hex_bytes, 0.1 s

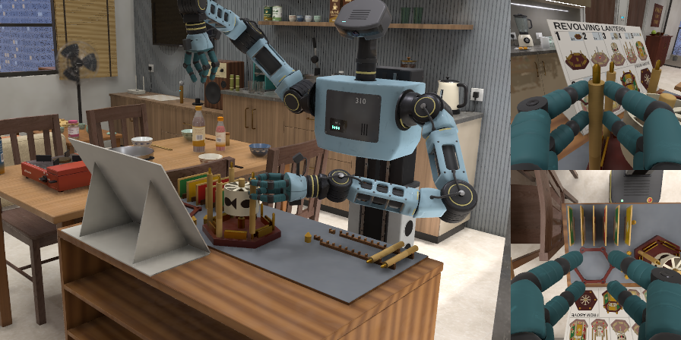R -158 171 1760, 12 98 13, 73 0 -69, 24, tips 19 -20 131, 19 20 131, -19 20 131, -19 -20 131. L 5 421 1415, -99 1 -11, -11 -1 99, 10, tips 19 13 130, 19 -13 131, -19 -13 131, -19 13 131. Base. Camera 590, 0 25 97, 100 -2 0

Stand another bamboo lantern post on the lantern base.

800800800800800800C928008008008008008008008008008008008007E8801802800800800FFF800800800800800800800800800800800800800800800
